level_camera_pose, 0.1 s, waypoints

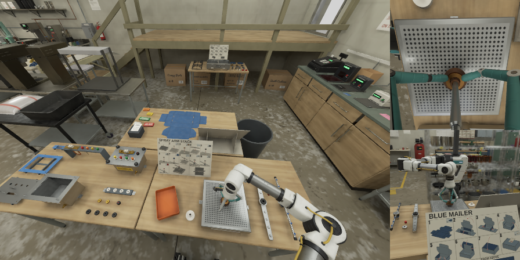R 190 917 297, 0 100 0, 60 0 80, 34, tips 0 -24 167, 20 11 167, -20 12 167. Base. Camera 982, 0 68 73, 100 0 0
R547729324500600500560500580034t500500500i500500500m500500500 B500500500

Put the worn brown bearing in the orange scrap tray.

R547729324500600500560500580027t500505500i496498500m504497500
